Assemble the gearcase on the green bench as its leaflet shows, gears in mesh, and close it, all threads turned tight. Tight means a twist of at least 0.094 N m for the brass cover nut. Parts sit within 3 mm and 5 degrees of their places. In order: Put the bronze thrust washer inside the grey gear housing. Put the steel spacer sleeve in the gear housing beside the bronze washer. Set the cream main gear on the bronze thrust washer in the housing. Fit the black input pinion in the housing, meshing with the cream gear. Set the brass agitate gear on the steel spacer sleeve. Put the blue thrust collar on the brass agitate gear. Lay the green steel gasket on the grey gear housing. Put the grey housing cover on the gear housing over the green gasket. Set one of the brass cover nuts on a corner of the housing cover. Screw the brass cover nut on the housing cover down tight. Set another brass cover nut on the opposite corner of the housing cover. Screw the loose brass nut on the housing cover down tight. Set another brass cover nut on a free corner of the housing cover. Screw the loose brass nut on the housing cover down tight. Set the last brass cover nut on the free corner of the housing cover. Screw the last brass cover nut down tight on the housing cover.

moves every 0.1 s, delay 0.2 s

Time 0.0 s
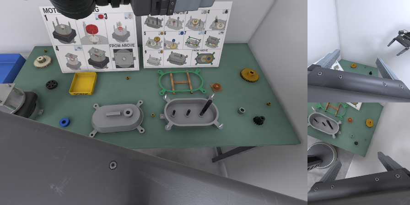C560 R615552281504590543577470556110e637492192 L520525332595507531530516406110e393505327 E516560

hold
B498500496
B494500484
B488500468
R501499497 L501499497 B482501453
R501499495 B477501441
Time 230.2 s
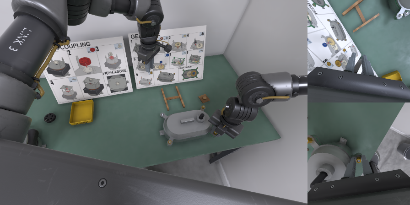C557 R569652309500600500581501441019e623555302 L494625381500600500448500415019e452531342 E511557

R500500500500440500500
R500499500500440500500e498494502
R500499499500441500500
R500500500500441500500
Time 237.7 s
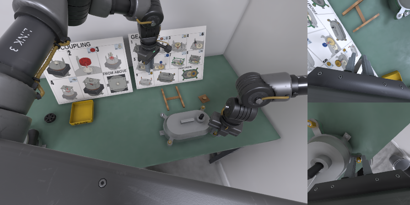C557 R569652308499600500595501468019e623554302 L494626381500600500448500415019e452531342 E511557

R500500500500441500500
R500500500500441500500
R500500500500441500500e499495502
R500499500500440500500
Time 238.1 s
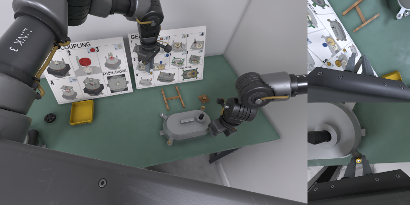C557 R569653308500600500589501546019e622553303 L494626381500600500448500415019e452531342 E511557

R500499500500440500500
R500500500500440500500
R500500500500441500500e497495502
R500500500500440500500
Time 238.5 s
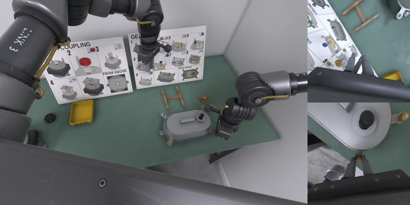C557 R569652309500600499519501598019e621551304 L494626381500600500448500415019e452531342 E511557

R500500500500440500500
R500500499500444500500e498495502
R500500499500463500500
hold
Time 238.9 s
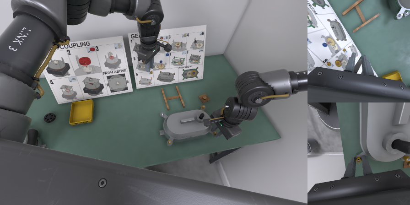C557 R569652309500600500451501587019e620549305 L494625381500600500448500415019e452531342 E511557

R500500500
R500500500500500500500
hold
hold
R500500500500500500481
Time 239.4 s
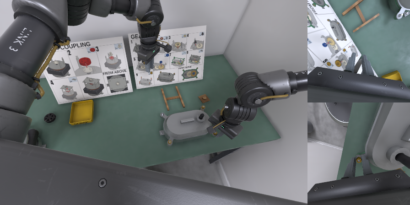C557 R569652308500600500432500573019e619548305 L494625381500600500448500415019e452531342 E511557

hold
hold
hold
R500499499500512500500
R500499499500534500500
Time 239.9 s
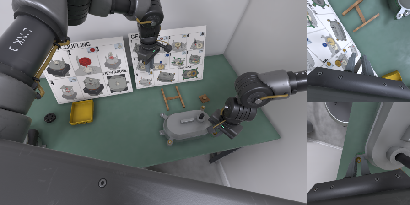C557 R569652309500600500432500573013e619549305 L494625381500600500448500415019e452531342 E511557

R500499499500552500500
R500499500500558500500e503504498
R500499500500559500500
R500499500500560500500e503503498
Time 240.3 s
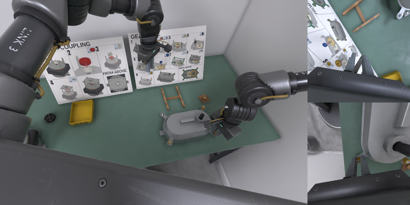C557 R569652308500600500463500593012e620550304 L494625381500600500448500415019e452531342 E511557

R500499500500560500500
R500499500500560500500e501501499
R500499500500559500500
R500499500500559500500
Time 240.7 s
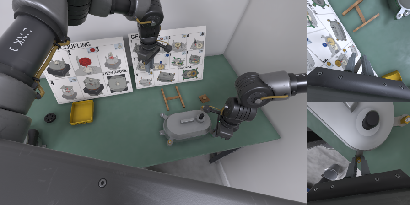C557 R569653308500600499542501591012e621552304 L494626381500600500448500415019e452531342 E511557

R500499500500560500500
R500499500500560500500e503503498
R500499500500560500500
R500499500500560500500
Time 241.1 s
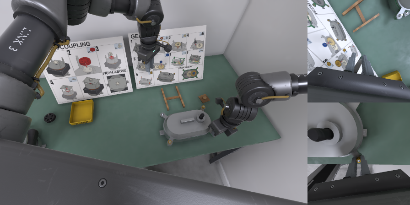C557 R569652308500600500594501533012e622553303 L494625381500600500448500415019e452531342 E511557

R501499500500560500500e500501499
R501499500500559500500
R501499500500560500500
R501499500500560500500
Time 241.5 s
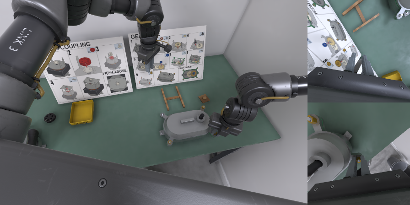C557 R569652308499600500589501455012e623555302 L494625381500600500448500415019e452531342 E511557

R501499500500560500500e499501500
R501499500500560500500
R501499500500560500500
R501499500500560499500
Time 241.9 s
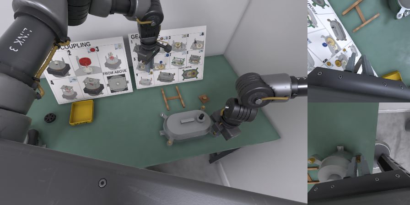C557 R569653308500600500529500404012e623556302 L494625381500600500448500415019e452531342 E511557

R501499500500560499500
R501499500500560500500e500500500
R501499500500560500500
R501499499500560500500
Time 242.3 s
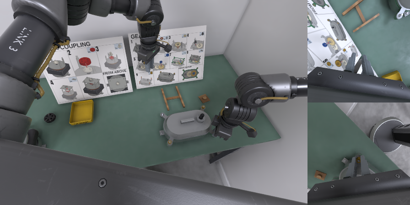C557 R569652308500600500443500418012e623558302 L494625381500600500448500415019e452531342 E511557

R501499499500548500500
R501499499500526500500
hold
R501498499500501500500
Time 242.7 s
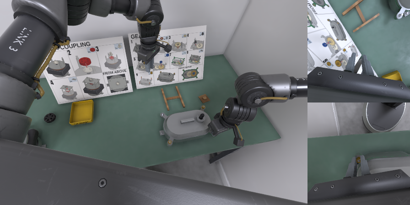C557 R569652308500600500404500470012e623558301 L494625381500600500448500415019e452531342 E511557

hold
hold
R501498499500499500510
R501498499500499500507
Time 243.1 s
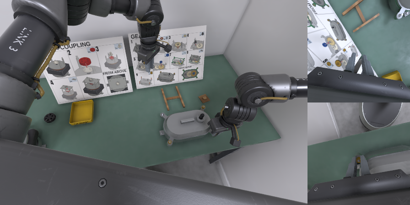C557 R569652308500600500402500478012e624559301 L494625381500600500448500415019e452531342 E511557

hold
hold
R499501500500496500500
R499501500500478500500
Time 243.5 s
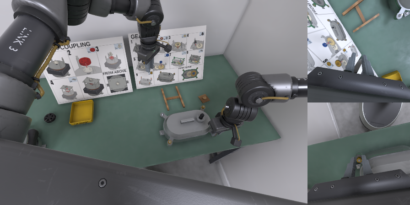C557 R569652309500600500403500478019e624558301 L494625381500600500448500415019e452531342 E511557

R500500500500457499500e499497502
R500500500500444499500
R500499500500440500500e498493502
R500500500500440500500
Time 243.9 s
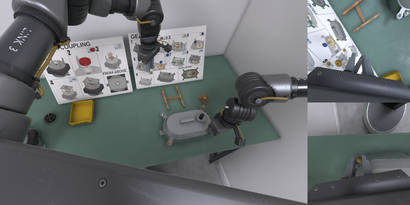C557 R569652308500600500412500452019e623558301 L494625381500600500448500415019e452531342 E511557

R500499500500441500500
R500500499500440500500
R500500500500440500500e499496501
R500500500500441500500
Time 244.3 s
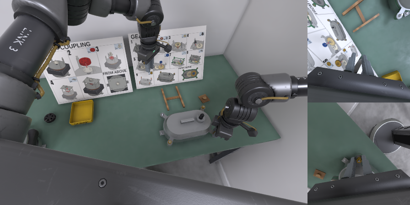C557 R569652308500600501483501401019e623556302 L494625381500600500448500415019e452531342 E511557

R499500500500440500500
R500499500500440500500
R500500500500440500500e497495502
R500500500500441500500
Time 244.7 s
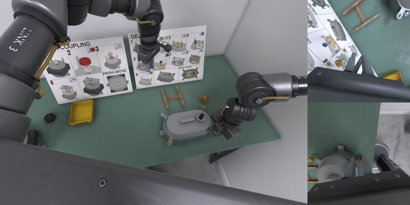C557 R569652309500600500551501414019e623555302 L494625381500600500448500415019e452531342 E511557

R499500500500441500500
R500499500500440500500
R500499500500440500500e500496501
R500500500500440500500
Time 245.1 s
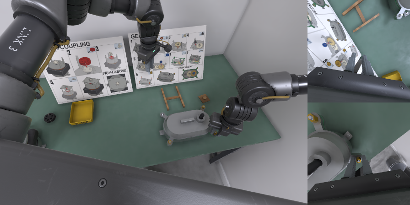C557 R569652308500600500599500487019e622553303 L494625381500600500448500415019e452531342 E511557

R500500500500440500500e497493503
R500500500500440500500
R500499500500440500500
R500500499500441501500
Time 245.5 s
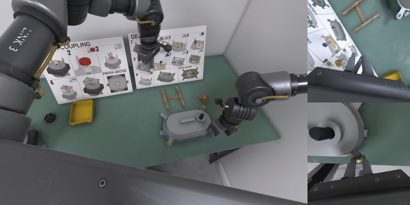C557 R569652309500600499584500554019e621552303 L494625381500600500448500415019e452531342 E511557

R500500499500441501500e499495501 Le500499500
R500500499500440500500
R500499500500440500500
R500500500500440500500
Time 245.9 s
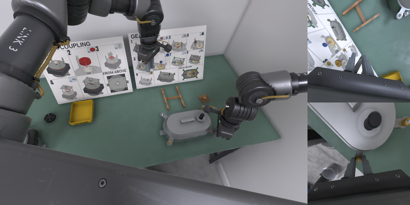C557 R569652308500600499519501598019e621551304 L494625381500600500448500415019e452531342 E511557

R500500500500444500500
R500500500500462500500e497495503
hold
hold
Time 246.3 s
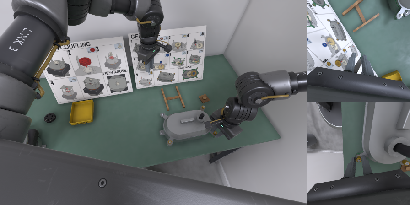C557 R569652308500600500443501582019e620549304 L494625381500600500448500415019e452531342 E511557

hold
R500500500500500500481
hold
hold
hold
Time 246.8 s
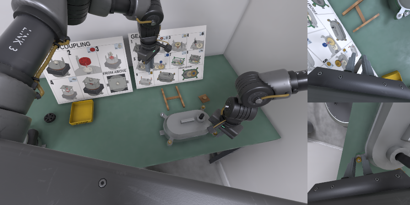C557 R569652309500600499432501573019e619548305 L494625381500600500448500415019e452531342 E511557

hold
hold
R500500499500504500500
R500500499500522500500
R500500499500541500500
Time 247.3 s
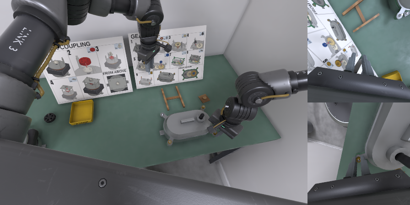C557 R569652309500600500432500573012e619548305 L494625381500600500448500415019e452531342 E511557

R500500499500553500500
R500500499500556500500
R500500500500557500500e502502499
R500500500500557500500
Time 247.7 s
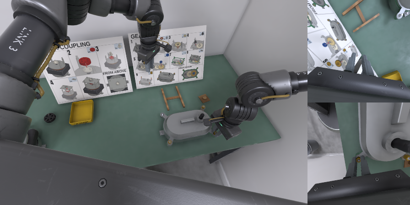C557 R569652308500600500470500595012e620549304 L494625381500600500448500415019e452531342 E511557

R500500500500557500500
R500500500500557500500
R500500500500557500500e502502499
R500499500500557500500
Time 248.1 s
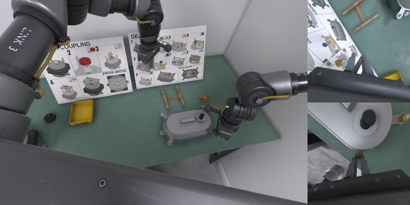C557 R569652308500600500545500589012e621551304 L494625381500600500448500415019e452531342 E511557

R500499500500557500500
R500499501500558500500
R500499501500557500500
R500499501500557500500e500501500
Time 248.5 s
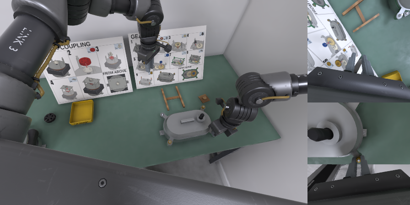C557 R569652308499600500597500524012e622553303 L494625381500600500448500415019e452531342 E511557

R501499501500557500500
R501499501500557500500
R501499501500557500500
R501499501500557500500e499501500
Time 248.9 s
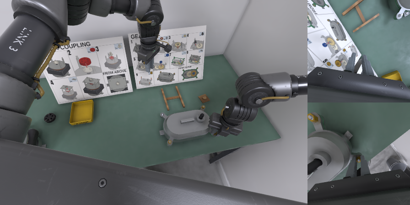C557 R569652308499600500591501458012e622554303 L494625381500600500448500415019e452531342 E511557

R501499501500556500500
R501499500500557500500
R501499500500557500500
R502499500500556500500e500501499
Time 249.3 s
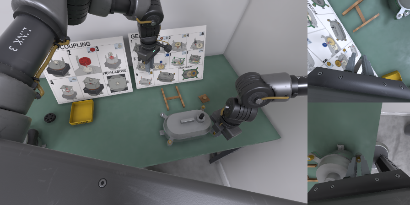C557 R569652309500600500536501407012e623555302 L494625381500600500448500415019e452531342 E511557

R502499500500550500500
R502499500500545499500
R502499500500541499500
R501499500500539500500
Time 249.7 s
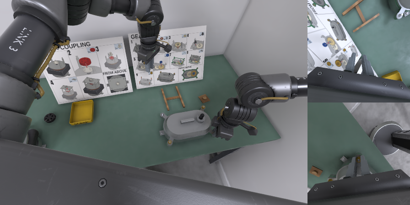C557 R569653308500600501464500407012e623557302 L494625381500600500448500415019e452531342 E511557

R501499499500539500500
R501499499500537500500e500499500
R501499499500525500500
hold
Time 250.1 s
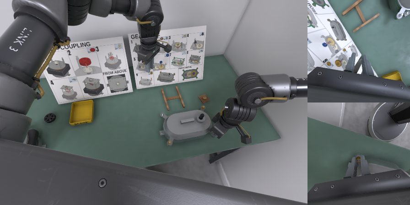C557 R569653309500600500421500439012e623558301 L494626381500600500448500415019e452531342 E511557

hold
hold
R501499499500514500500
R501499499500526500500
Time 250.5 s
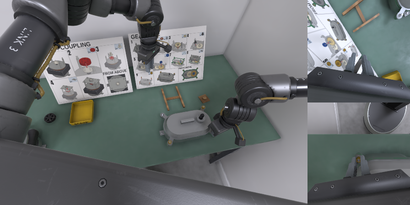C557 R569653309500600500409500458012e623558301 L494626381500600500448500415019e452531342 E511557

R501499499499523500500
hold
hold
hold
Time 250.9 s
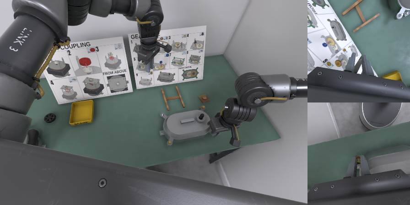C557 R569653309500600500402500481012e623559301 L494626381500600500448500415019e452531342 E511557

R501499499500505499500
R501499499500510499500
R501499499500509500500
hold
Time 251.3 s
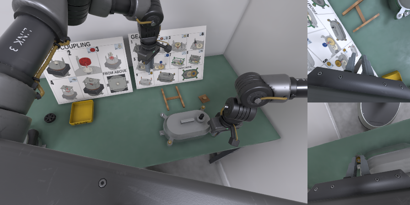C557 R569653309500600500401500485012e624559301 L494626381500600500448500415019e452531342 E511557

hold
R501499499500499500510
R501499499500499499507
hold
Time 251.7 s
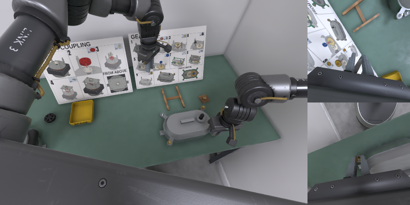C557 R569653309500600500400500493012e624559301 L494626381500600500448500415019e452531342 E511557

R500499499500500500500
R499500500500497500500
R499500500500481500500
R499500500500462500500e499495502
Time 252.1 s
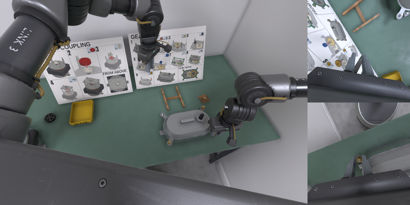C557 R569652309501600500400501492019e623559301 L494626381500600500448500415019e452531342 E511557

R500500500500451500500
R500499500500448500500
R500499500500448500500
R500500500500448500500
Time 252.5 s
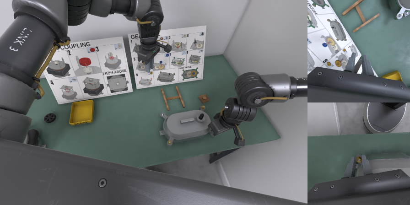C557 R569652308501600500412501453019e623558302 L494626381500600500448500415019e452531342 E511557

R500500500500448500500e499496501
R500500500500448500500
R500499500500449500500
R500500499500449500500
